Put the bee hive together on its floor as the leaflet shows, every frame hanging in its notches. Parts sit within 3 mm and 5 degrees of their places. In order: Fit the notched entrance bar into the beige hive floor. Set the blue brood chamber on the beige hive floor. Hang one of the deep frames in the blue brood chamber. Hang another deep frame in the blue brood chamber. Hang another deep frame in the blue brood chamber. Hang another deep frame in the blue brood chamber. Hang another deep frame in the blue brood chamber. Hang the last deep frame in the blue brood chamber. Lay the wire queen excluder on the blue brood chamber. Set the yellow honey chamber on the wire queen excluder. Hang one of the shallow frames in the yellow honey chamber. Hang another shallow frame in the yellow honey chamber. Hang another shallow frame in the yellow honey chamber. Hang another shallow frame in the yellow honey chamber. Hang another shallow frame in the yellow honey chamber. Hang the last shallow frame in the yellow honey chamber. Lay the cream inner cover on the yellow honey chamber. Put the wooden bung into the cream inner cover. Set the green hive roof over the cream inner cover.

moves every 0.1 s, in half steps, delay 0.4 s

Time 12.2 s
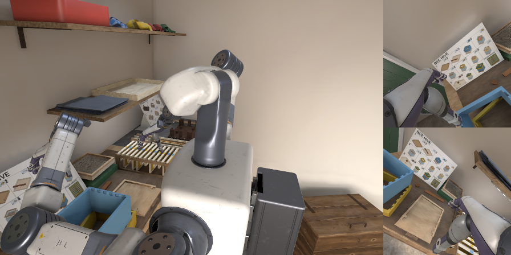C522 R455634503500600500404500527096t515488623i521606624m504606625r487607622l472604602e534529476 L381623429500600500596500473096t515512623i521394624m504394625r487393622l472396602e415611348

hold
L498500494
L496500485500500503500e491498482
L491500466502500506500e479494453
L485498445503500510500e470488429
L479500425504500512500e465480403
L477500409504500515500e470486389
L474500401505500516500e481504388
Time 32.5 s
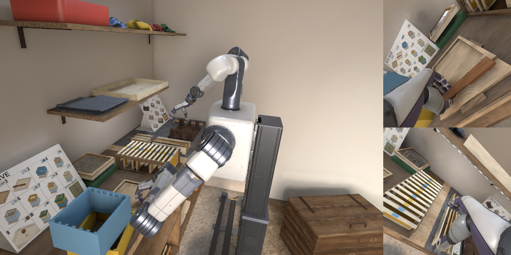C522 R486634613500600500404500527096t515488623i521606624m504606625r487607622l472604602e565529586 L448702491487598483595508471019t512472624i521437626m504437626r487441622l472442609e467656409

hold
L500496500
L500488500e491492502
L499480498
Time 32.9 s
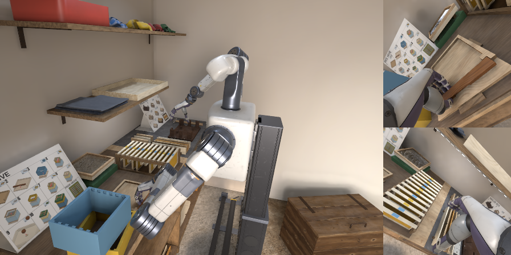C522 R486634613500600500404500527096t515488623i521606624m504606625r487607622l472604602e565529586 L448703491487598484595508471019t511471624i521437626m504436627r487441622l472442609e467657409

L499480498
L500488500
hold
hold
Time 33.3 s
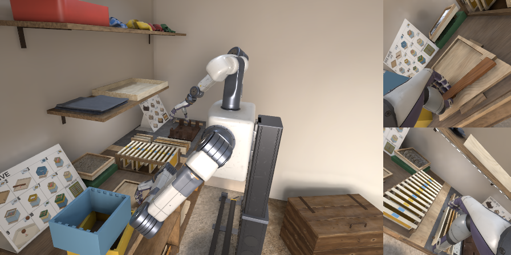C522 R486634613500600500404500527096t515488623i521606624m504606625r487607622l472604602e565529586 L448702491487598484595508471019t511471624i521437626m504436627r487441622l472442609e466656409

L500502500501500502500
L502506499504500502500
L502512499504500502500
L502516499
L500516500
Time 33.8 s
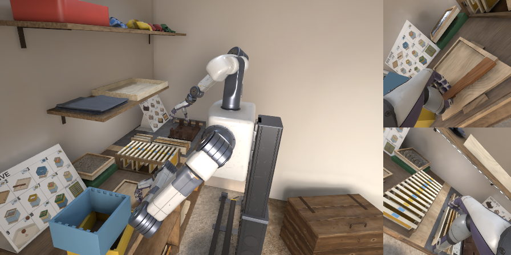C522 R486634613500600500404500527096t515488623i521606624m504606625r487607622l472604602e565529586 L448699491487598484595508471019t511471624i521437626m504436627r487441622l472442609e466655409

L498514501
L498510501
hold
hold
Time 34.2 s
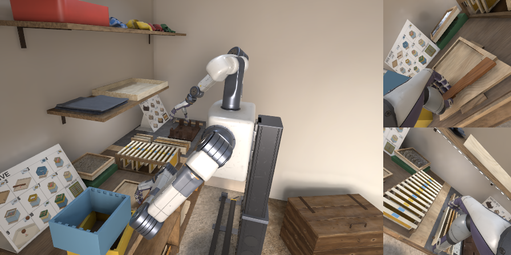C522 R486634613500600500404500527096t515488623i521606624m504606625r487607622l472604602e565529586 L448702491486598486595510472019t511471624i521437626m504436627r487441622l472442609e467656408

hold
L500500500
L500494500
L500488500
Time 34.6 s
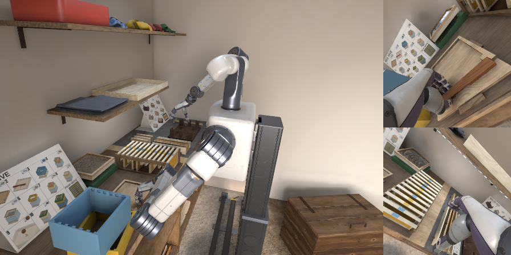C522 R486633613500600500404500527096t515488623i521606624m504606625r487607622l472604602e565529586 L448703491486598486595510472019t511471624i521437626m504436627r487441622l472442609e467656408

L499484498
hold
hold
hold
L501506502500500503500
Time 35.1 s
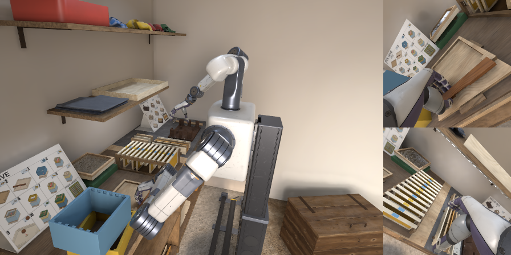C522 R486634613500600500404500527096t515488623i521606624m504606625r487607622l472604602e565529586 L448702491486598486595509472019t511471624i521437626m504436627r487441622l472442609e467656408

L501510502498500504500
L501514502498500504500
L501514502
L500508500498500501500
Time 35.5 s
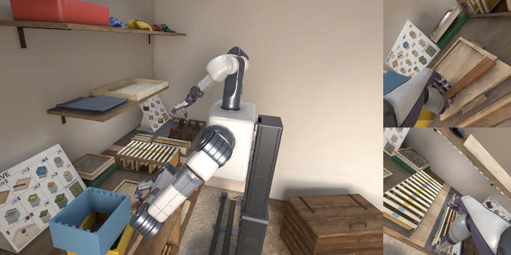C522 R486634613500600500404500527096t515488623i521606624m504606625r487607622l472604602e565529586 L448701491486598486595510472019t511471624i521437626m504436627r487441622l472442609e467656408

hold
hold
L500500500
hold
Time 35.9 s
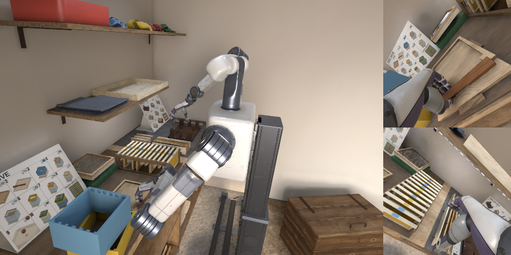C522 R486634613500600500404500527096t515488623i521606624m504606625r487607622l472604602e565529586 L448703492483597485595512472019t511471624i521437626m504436627r487441622l472442609e468657409

hold
Lt502488497i500507498r501500500
Lt502490498i500506498
Lt501496499i500502499m500501499r500501500
Lt500501500i500499500m500499500r499500500l500499500
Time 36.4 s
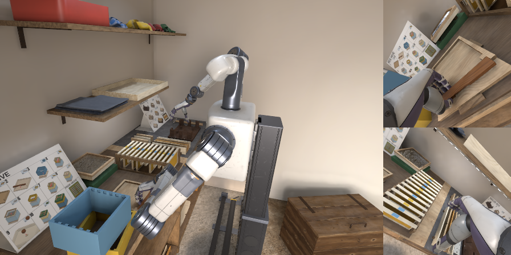C522 R486634613500600500404500527096t515488623i521606624m504606625r487607622l472604602e565529586 L448703491483597484595512472019t511471624i521437626m504436627r487441622l472442609e468657409

Lt500503500i500497500m500497500r499497500l500497500
Lt500505500i500495500m500495500r500495500l500495500
Lt501510500i499489499m500491499r501491500l500488500
Lt503510500i500492499m500493499r500490500
Lt504510501i500496500m500496499r500491500l500490500
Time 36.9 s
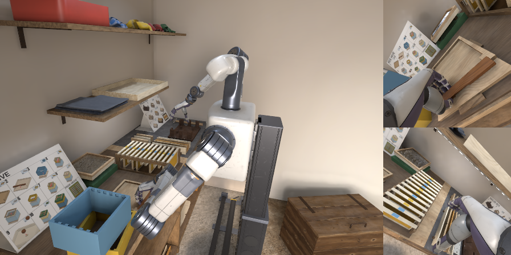C522 R486634613500600500404500527096t515488623i521606624m504606625r487607622l472604602e565529586 L448703491483597484595512472021t511472624i521436626m504436627r487441622l472442609e468657409

L500502500t505507501l500493500
L499500498t505505501i500501500m500501500l500496500
L500494497
L500482500t504503501
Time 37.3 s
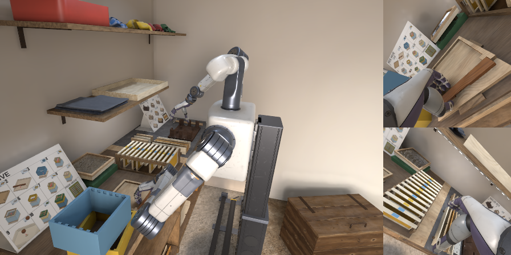C522 R486634613500600500404500527096t515488623i521606624m504606625r487607622l472604602e565529586 L448703492483597484595512472036t512479623i521427625m504428626r488433622l472432609e468657409

L500468500t500498500
L500468500t498494500
L499478498
L498486501
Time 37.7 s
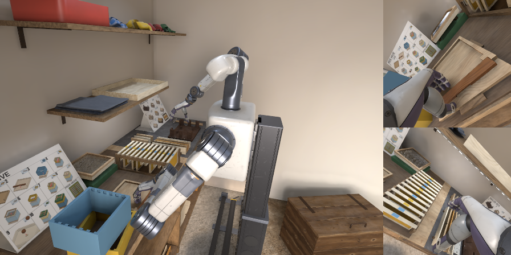C522 R486634613500600500404500527096t515488623i521606624m504606625r487607622l472604602e565529586 L448702491483597484595512471042t516484624i521427625m504427626r487427622l472425609e467657409

hold
L500500500
hold
hold
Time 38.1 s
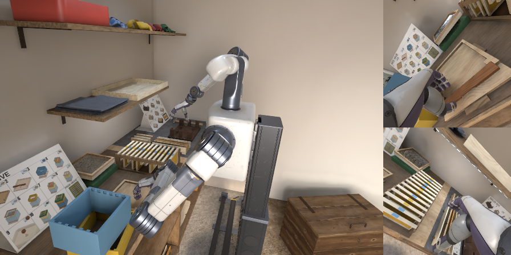C522 R486634613500600500404500527096t515488623i521606624m504606625r487607622l472604602e565529586 L448696491483597484595512471038t516481625i521427625m504428626r487427622l472425609e466656409

R500494500 L500494500e498492501
R500484500e500484500 L500484500e497482502
R500470500e500470500 L500470500e498468501
R500458500e502460499 L500458500e500460500
R500448500e504454495 L500448500e498456501
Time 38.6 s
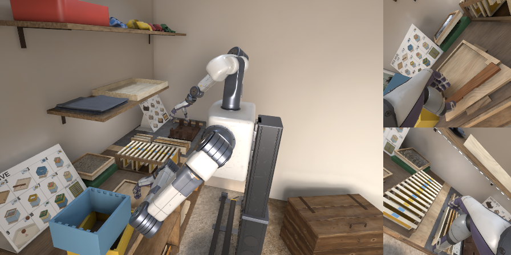C522 R486633613500600500404500527096t515488623i521606624m504606625r487607622l472604602e565529586 L448696491483597484595512472037t515479625i521427625m504428626r487427622l472425609e466656409

R500450500e504456495 L500450500e498458501
R500456500e502458499 L500456500e498460501
R500462500e500460500 L500462500e500460500
R500460500e500458500 L500460500e500458500
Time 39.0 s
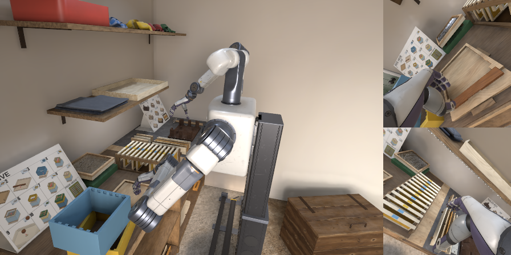C522 R486626613500600500404500527096t515488623i521606624m504606625r487607622l472604602e565523586 L448688491483597484595512472037t515479625i521427625m504428626r487427622l472425609e466650409

R500458500e500458500 L500458500e500458500
R500460500e500460500 L500460500e500460500
R500462500e500462500 L500462500e500462500
R500462500e500462500 L500462500e500462500
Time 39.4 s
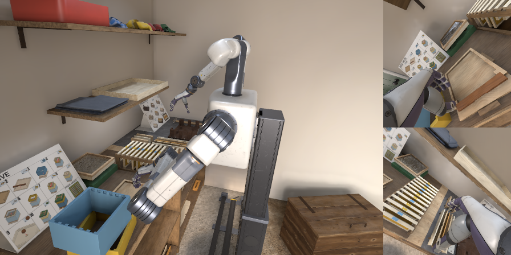C522 R486616613500600500404500527096t515488623i521606624m504606625r487607622l472604602e565514585 L448678491483597484595512471037t515479625i521427625m504428626r487427622l472425609e465641410

R500462500e500462500 L500462500e500462500
R500464500e500462503 L500464500e502462499
R500464500e498460504 L500464500e502460499
R500468500e495460506 L500468500e502460499
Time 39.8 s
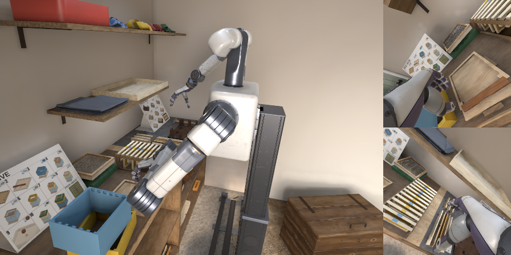C522 R486609613500600500404500527096t515488623i521606624m504606625r487607622l472604602e565505585 L448671491483597484595512472037t515479625i521427625m504428626r487427622l472425609e465632410

R500478500e495470506 L500478500e502468499
hold
hold
hold
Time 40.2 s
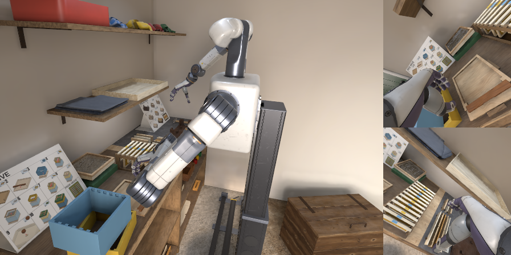C522 R486599613500600500404500527096t515488623i521606624m504606625r487607622l472604602e565497586 L448662491483597484595512472037t515479625i521427625m504428626r487427622l472425609e465624410

hold
hold
L498494491t500499500m500501500r500502500l500502500
L494490479503500500500t500494499i500502499m500502499
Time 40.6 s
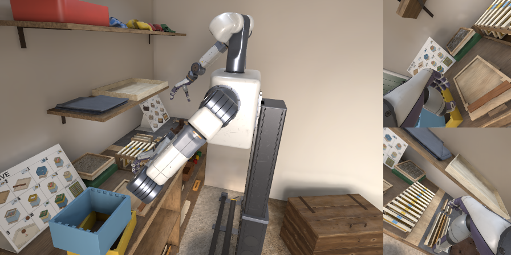C522 R486598613500600500404500527096t515488623i521606624m504606625r487607622l472604602e564493586 L448660491483597484595512472037t515479625i521427625m504428626r487427622l472425609e466620409

L485486458504500499500t500498500i500502500m500502500
L479480440506502498500t500496500m500502500
L473474422507504499500t500501500m501500500e498458406
L471472411507504499500e504446391
L469472405510504500500e514438385
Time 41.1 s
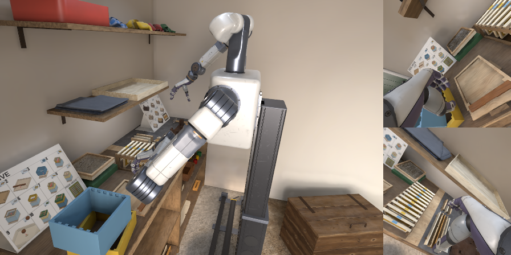C522 R486598613500600500404500527096t515488623i521606624m504606625r487607622l472604602e565493586 L447659489483597485595512472035t515478624i521428625m504429625r487429622l472427609e466619407

L471476404510504500500e524430385
L472478402509504498500m499500500
L475482403507504499500
L477488399508504501500
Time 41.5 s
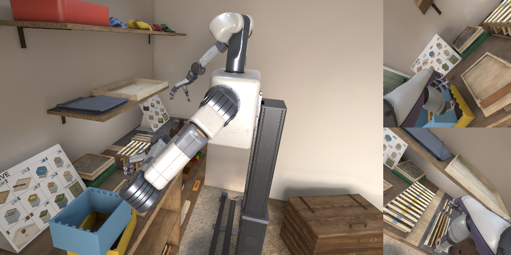C522 R486598613500600500404500527096t515488623i521606624m504606625r487607622l472604602e565493586 L442654474483598490595513470031t515476624i521429625m504430625r487429622l472427609e466611388

L481492398510504500500
L488496403510504500500
L493504409508502501500
L495518422507502502500
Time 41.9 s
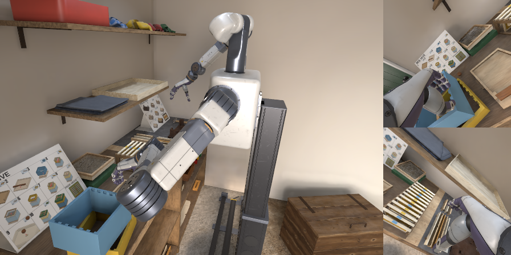C522 R486598613500600500404500527096t515488623i521606624m504606625r487607622l472604602e565493586 L436649453483599497594515468032t515477624i521429625m504429625r487429622l472427609e473595364

L497530441506502501500
L499532463
L500524480
L499512493
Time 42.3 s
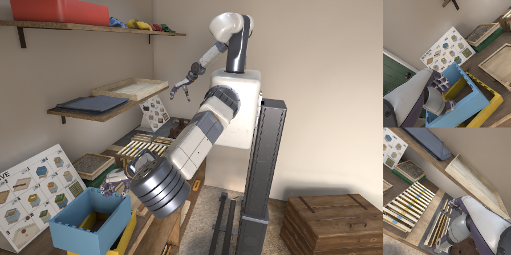C522 R486598613500600500404500527096t515488623i521606624m504606625r487607622l472604602e565493586 L433649432483598504593517467032t515477624i521429625m504429625r487429622l472427609e486575347

hold
hold
hold
hold
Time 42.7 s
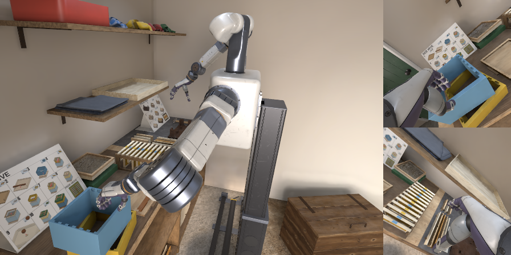C522 R486598613500600500404500527096t515488623i521606624m504606625r487607622l472604602e565493586 L433654424483598507592519466032t515477624i521429625m504429625r487429622l472427609e491570344

L498500501
L500500503
hold
L500498500501502502500
hold
L500500500500500500500
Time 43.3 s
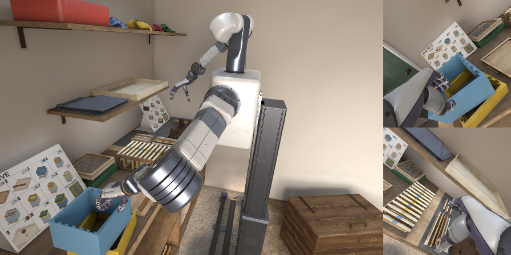C522 R486598613500600500404500527096t515488623i521606624m504606625r487607622l472604602e565493586 L433655423483598506592519466032t515477624i521429625m504429625r487429622l472427609e490570344

L500506500
L500516500
L500534497
L500552497
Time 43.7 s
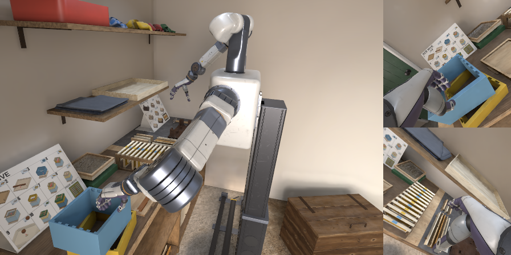C522 R486598613500600500404500527096t515488623i521606624m504606625r487607622l472604602e565493586 L433655424482598507592519466032t515477624i521429625m504429625r487429622l472427609e491570344

L502562499
L500566500e488540517
L500560500
L498548501
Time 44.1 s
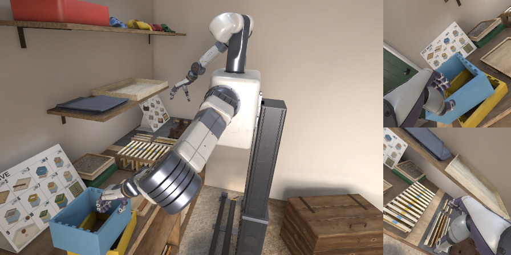C522 R486598613500600500404500527096t515488623i521606624m504606625r487607622l472604602e565493586 L433658423482598507592519466032t515477624i521429625m504429625r487429622l472427609e490572345

L503538500
L501526502
L500516500
hold
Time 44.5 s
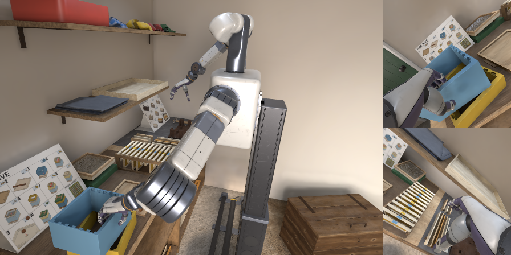C522 R486598613500600500404500527096t515488623i521606624m504606625r487607622l472604602e565493586 L433672423482598507592519466032t515477624i521429625m504429625r487429622l472427609e488581348

hold
Lt500496500i500505500m500505500r500505500l500505500
hold
Lt500496500i500505500r500506500l500505500
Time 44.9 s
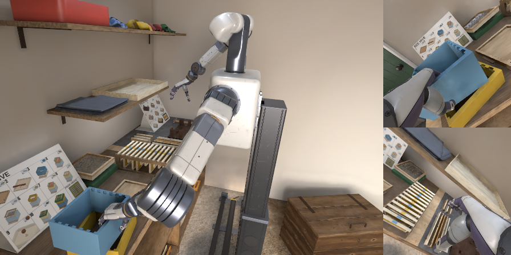C522 R486598613500600500404500527096t515488623i521606624m504606625r487607622l472604602e564493586 L433678423482598507592519466032t515477624i521429625m504429625r487429622l472427609e488585350

Lt500496500i500505500m500505500r500506500l501506500
Li500505500m500505500r500506500l501506500
Lt500497500i500505500r500506500l500506500
Lt499497500i500505500m500505500r500506500l500506500
